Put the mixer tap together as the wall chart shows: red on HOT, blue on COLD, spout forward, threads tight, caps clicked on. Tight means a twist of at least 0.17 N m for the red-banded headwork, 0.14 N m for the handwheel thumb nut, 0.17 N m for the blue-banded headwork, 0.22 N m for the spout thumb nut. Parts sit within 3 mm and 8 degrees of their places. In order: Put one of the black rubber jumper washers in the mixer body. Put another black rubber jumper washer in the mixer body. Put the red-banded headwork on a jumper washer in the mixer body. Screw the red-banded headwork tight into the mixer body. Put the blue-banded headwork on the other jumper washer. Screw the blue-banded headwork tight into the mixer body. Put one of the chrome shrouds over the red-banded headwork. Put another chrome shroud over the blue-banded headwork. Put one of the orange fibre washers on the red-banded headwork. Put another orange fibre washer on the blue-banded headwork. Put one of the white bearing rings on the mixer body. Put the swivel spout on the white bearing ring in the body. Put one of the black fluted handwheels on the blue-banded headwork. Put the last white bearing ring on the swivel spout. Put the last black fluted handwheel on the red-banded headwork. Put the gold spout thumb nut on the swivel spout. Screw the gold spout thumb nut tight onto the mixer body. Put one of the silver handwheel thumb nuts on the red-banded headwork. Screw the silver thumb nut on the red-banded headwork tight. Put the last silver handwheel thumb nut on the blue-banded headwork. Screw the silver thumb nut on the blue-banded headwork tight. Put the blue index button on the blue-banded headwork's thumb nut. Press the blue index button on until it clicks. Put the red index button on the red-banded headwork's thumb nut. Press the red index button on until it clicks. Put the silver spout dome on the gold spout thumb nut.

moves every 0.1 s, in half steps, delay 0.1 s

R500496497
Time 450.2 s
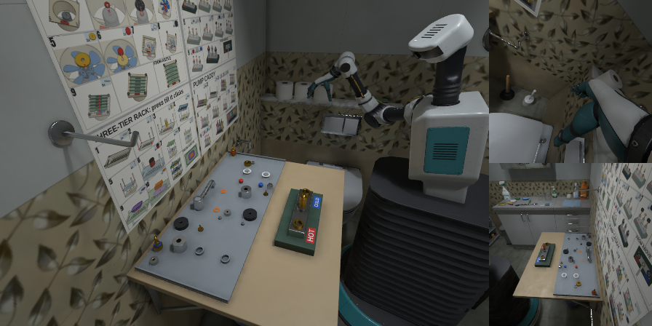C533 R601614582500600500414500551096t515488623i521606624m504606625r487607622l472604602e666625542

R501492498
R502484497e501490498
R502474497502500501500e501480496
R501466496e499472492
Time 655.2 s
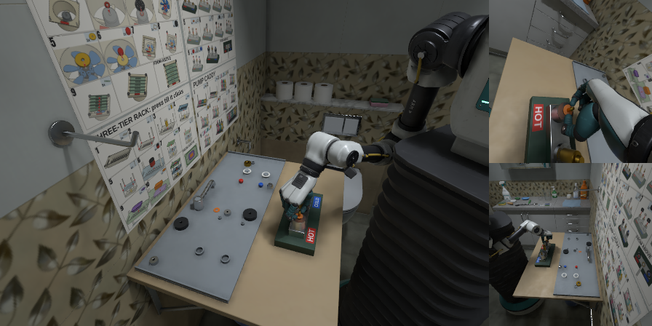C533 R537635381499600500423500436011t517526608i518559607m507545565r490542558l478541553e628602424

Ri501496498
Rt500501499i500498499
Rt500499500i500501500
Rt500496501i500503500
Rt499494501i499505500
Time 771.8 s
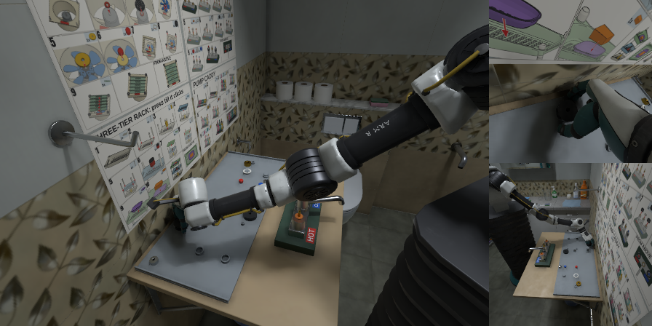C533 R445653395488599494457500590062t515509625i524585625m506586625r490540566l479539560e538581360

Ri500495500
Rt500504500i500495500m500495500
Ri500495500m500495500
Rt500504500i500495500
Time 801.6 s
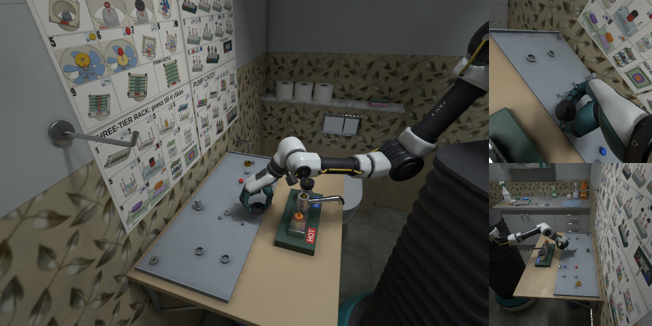C533 R510640399499600500400499492040t515518624i524573625m507572625r490541557l478541551e614600401

R588422443498446499500
R587428442498446499500
R580440447500450497500
R568456453500456497500
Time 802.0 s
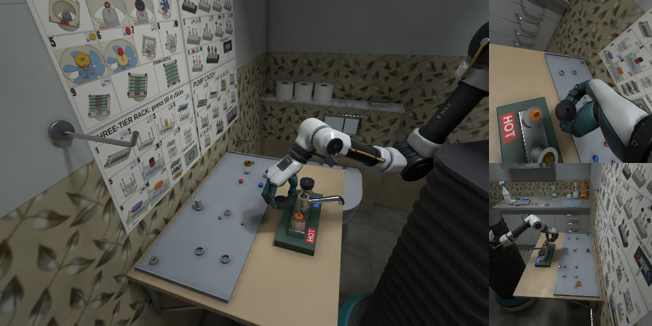C533 R528624388499600501410499455040t515517624i524573625m507572625r490542556l478542551e624603404

R546482467500470497500
R526506482498484499500
R511518491
R502518497498498499500
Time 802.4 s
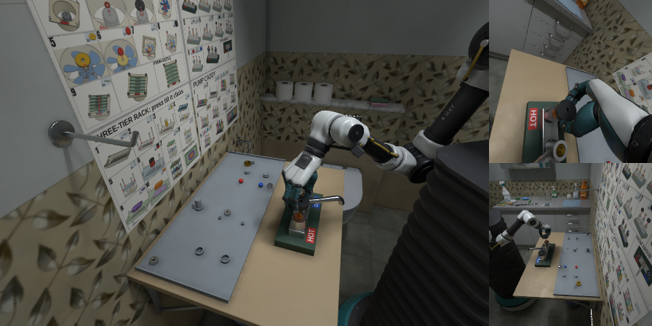C533 R539620381499600501423500436040t515517624i524573625m507572625r490542556l478542551e628604403

R500512497
R501508498
hold
hold
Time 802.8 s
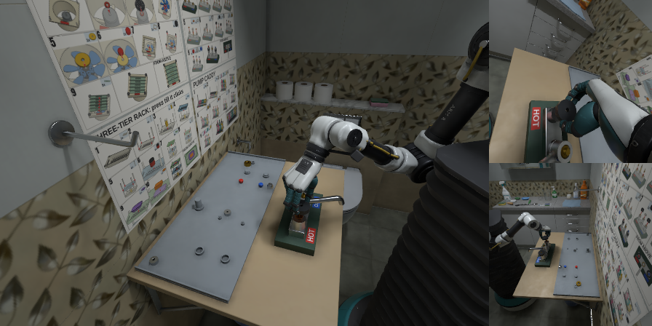C533 R539623381500600500424500436040t515517624i524573625m507572625r490542556l478542551e629604403

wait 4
R500498497
hold
R500498497
hold
hold
R497498498
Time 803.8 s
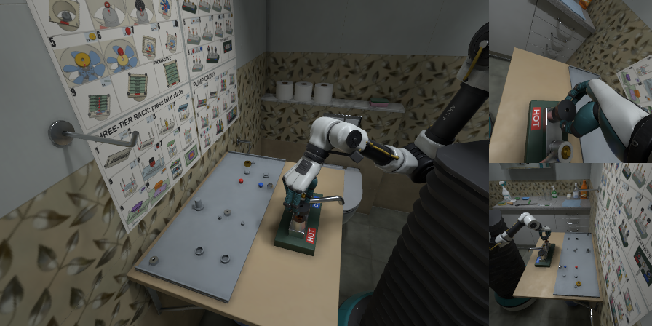C533 R539624381500600500424500436040t515517624i524573625m507572625r490542556l478542551e629604403

R494498498
R496500499
R498502499
R501504498
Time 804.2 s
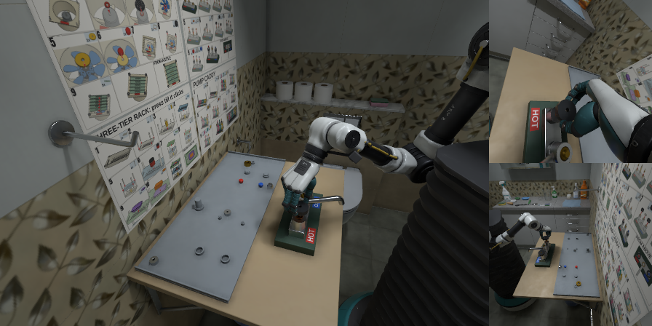C533 R538624381500600500424500436040t515517624i524573625m507572625r490542556l478542551e629604403

R501504498
R501504498
R501504498
R501510498
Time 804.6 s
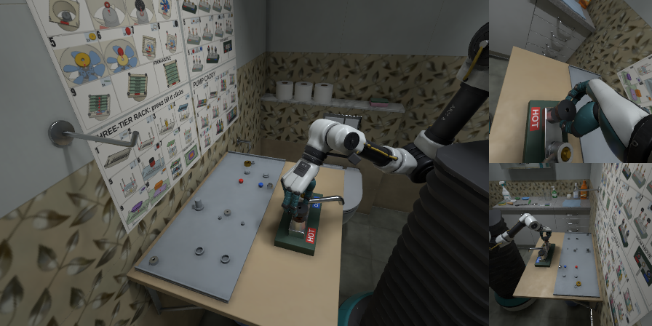C533 R538625381500600500424500436040t515517624i524573625m507572625r490542556l478542551e629604403

R501514498
R501516498
R501518498
R500514497t503519496i498491498m500492498r500501500
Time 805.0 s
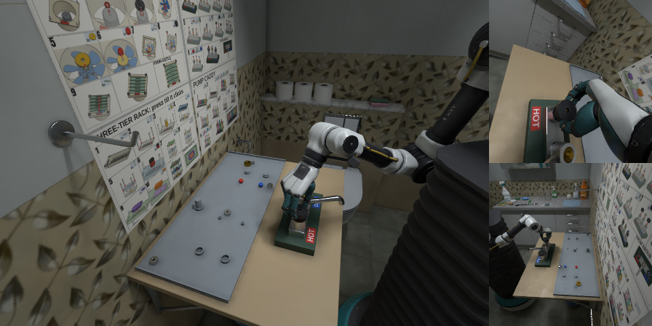C533 R538628381500600500424500436040t515517624i524572625m507572625r490542556l478542551e630604403

hold
hold
hold
Rt501514498i499493499m500494499
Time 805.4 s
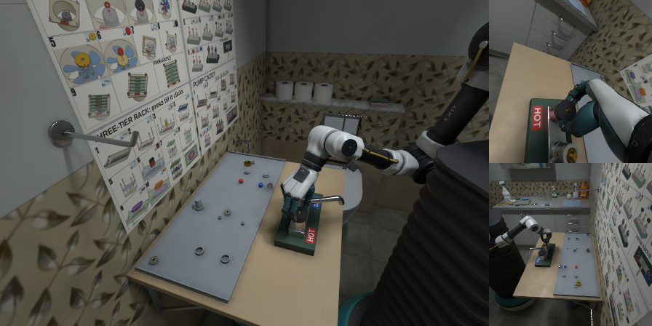C533 R538630381500600500424500436040t516517624i524573625m507571625r490543556l478542550e631604402

Rt500505500i500498500m500498500
Rt500499500i500501500m500501500
Rt500497500i500503500m500503500
Rt500495500i500505500m500505500
R501498498t500494500i500509500m500511500r500499502l500498504
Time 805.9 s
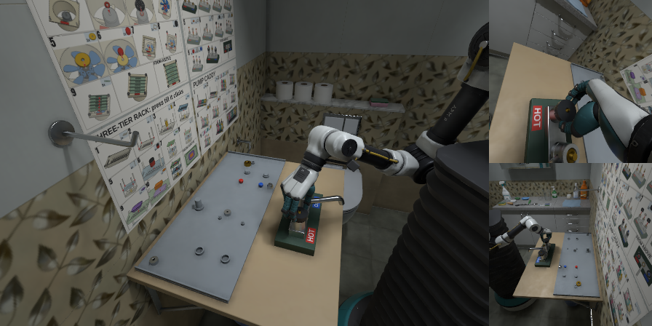C533 R538630381500600500424500436044t516515625i524574625m507573625r490543556l478542550e631604402

Rt499496500i500506500m500508500r500498506l500499503
Rt499499500r500499505l501498506
R501496498t499501500r500499503l501499503
R501486498r500500502l500500502
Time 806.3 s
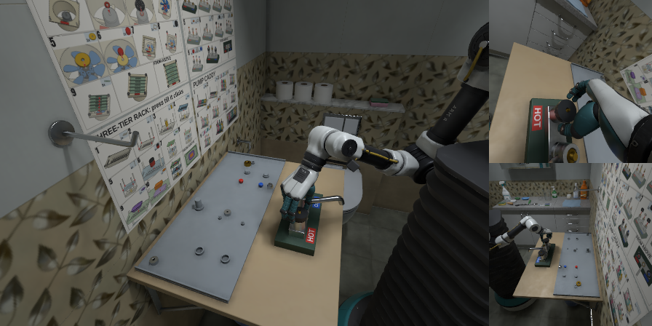C533 R538630381500600500424500436057t516510625i524582625m507582625r490541561l478540554e631604402

R501474498t500501500r500500502l500500502
R500458497r500500502
R500450497r500500502
R500454497r500500502l500500502
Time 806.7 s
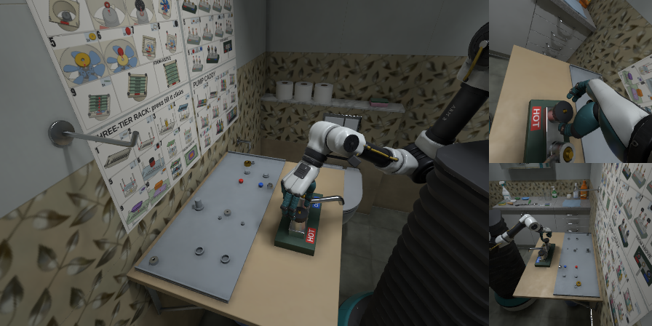C533 R538626381500600500424500436056t515511625i524582625m507582625r490541563l478540557e629604403

R501466498r500500502
R501482498
Rr500499501l501500501
hold
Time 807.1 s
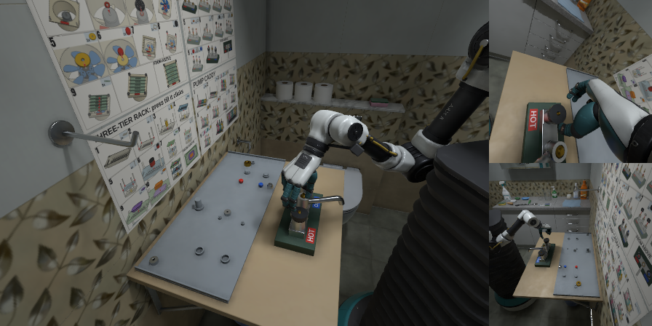C533 R538619381500600500423500436056t515511625i524582625m507582625r490541565l478539559e626604403

hold
B502498495
B507492482
B514484464
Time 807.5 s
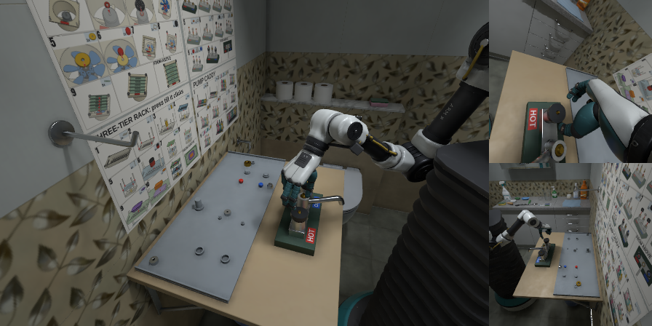C533 R538618382500600500423500436056t515511625i524582625m507582625r490540566l479539560e626604404

B520478449
B524474441
B524473440
B521476448
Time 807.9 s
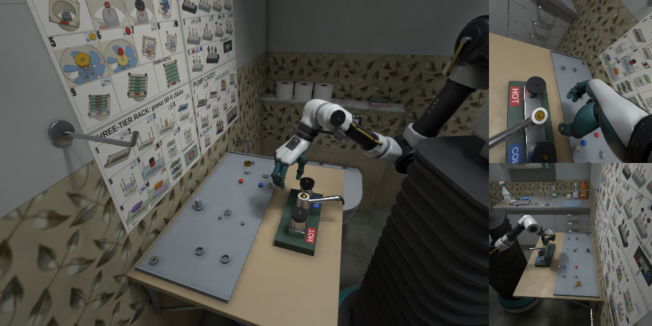C533 R534619408500600500414500449056t515511625i524582625m507582625r490540566l479539560e625604415

B515483461
B508492480
hold
hold
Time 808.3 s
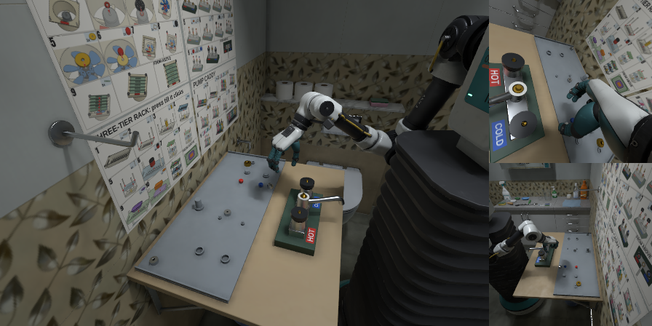C533 R534619425500600500409500458056t515511625i524582625m507582625r490540566l479539560e625604423

hold
hold
hold
R499498502
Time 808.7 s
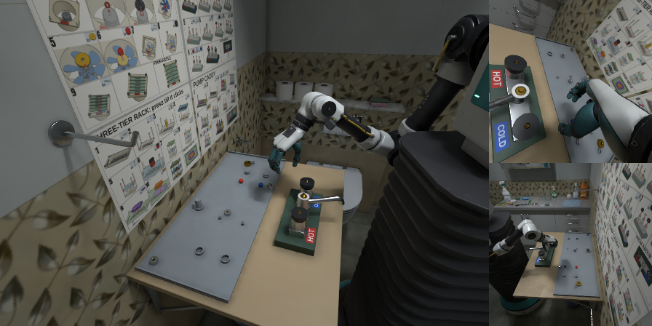C533 R534619424500600500409500458056t515511625i524582625m507582625r490540566l479539560e625604423

hold
hold
R495500506500504500500t500505500i500495500m500495500
R488504521500512500500
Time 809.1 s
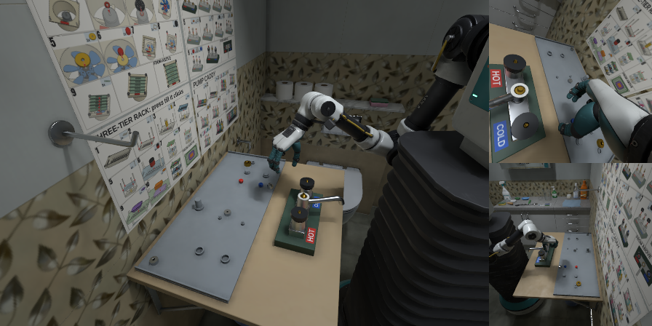C533 R534619424500600500409500458056t515511625i524582625m507582625r490540566l479539560e625604423

R478510541500522500500t500501500i500499500m500499500
R468516558500530500500t500509499i499496500m500496499r500500499l500500499
R456524577500538500500t499500500i500499500m500499500r500501500l500499500
R448530593502546501500t500508499i499495499m500495499r500500499l500500499
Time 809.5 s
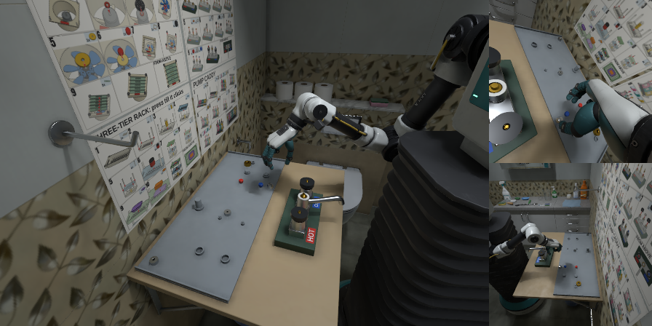C533 R528622435500600499403500474045t515518624i524577626m507578625r490540566l479539559e624602429

R444532601502552501500t500497500i500501500m500501500r500500501l500500501
R443532602502554501500t500498500m500501500
R444532601502552501500
R443534602502552501500
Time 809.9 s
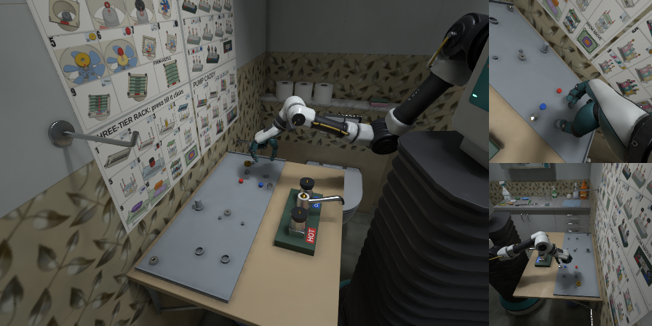C533 R518628454500600499400500507044t515518624i523576625m507577625r490540566l479539560e617599436

R446536599502552501500l500500499
R448538593503548500500
R456536577503540500500
R467532560503532502500
